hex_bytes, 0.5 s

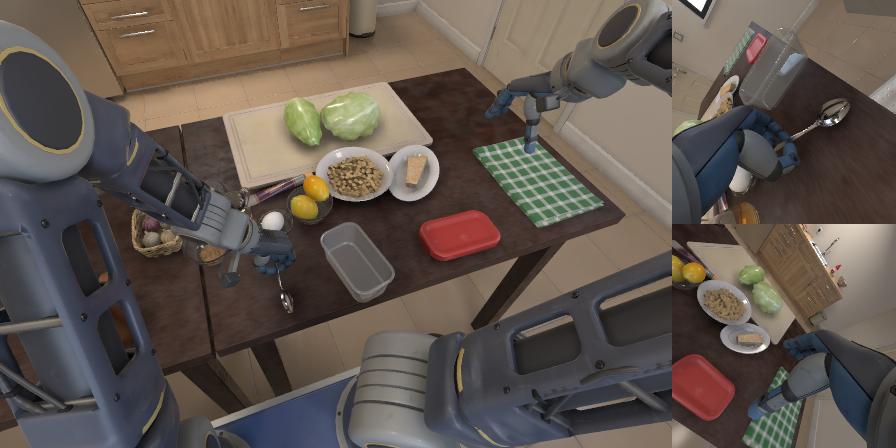R 290 380 500, 0 100 0, -34 0 94, 81, tips 13 -10 103, 18 89 104, 3 90 105, -11 90 102. L -117 625 375, -7 100 -5, -90 -9 -43, 0, tips 15 -30 91, 16 -44 92, 5 -36 60, -8 -34 54. Camera 1436, 0 79 62, 100 0 0

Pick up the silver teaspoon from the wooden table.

8018008008008008000008008008008008008008008008008008008007E48048E142E7E383FFE7800800800800800800800800800800800800
